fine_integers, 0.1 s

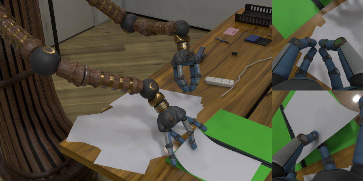R 979 -28 41, 71 0 -71, -71 0 -71, 0, tips 0 -10 182, 126 0 172, 0 8 183, -126 0 172. L 815 254 114, 42 -41 -81, -9 -90 42, 15, tips 0 17 179, 17 0 179, 0 -17 179, -18 0 179. Base. Camera 1471 -1064 998, -50 69 -52, 82 58 -2
97862,-2843,4050,-17557,17644,-7314,0,0,-1020,18241,12648,2,17179,22,787,18285,-12633,-21,17178,81536,25373,11394,26322,28,6098,1519,0,1738,17901,1728,-24,17866,-15,-1740,17889,-1769,1,17907,0,0,0

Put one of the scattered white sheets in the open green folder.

97845,-2595,4094,-17115,18269,-7490,0,0,71,17659,12718,2,17122,4,-411,17753,-12605,-21,17194,81529,25369,11411,26324,27,6097,1467,0,1722,17894,1752,-47,17863,-46,-1778,17899,-1821,-32,17921,-1,-3,-3
